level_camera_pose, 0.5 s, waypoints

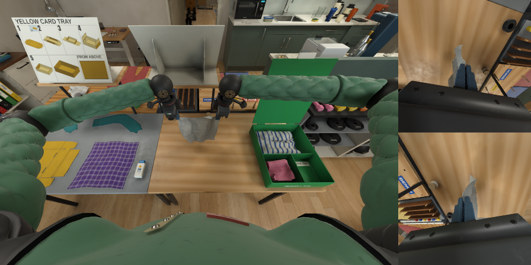R 97 500 488, -11 98 17, 0 17 -98, 2. L -115 501 490, 14 97 17, 0 -17 98, 2. Base. Head 0 52. Camera 763, 0 79 61, 100 0 0
R524625372489598517500517402002 L471625372514597517500483598002 B500500500 E500500

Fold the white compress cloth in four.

R525636367490598518500518402004 L472636367514597517501482598003 E500499
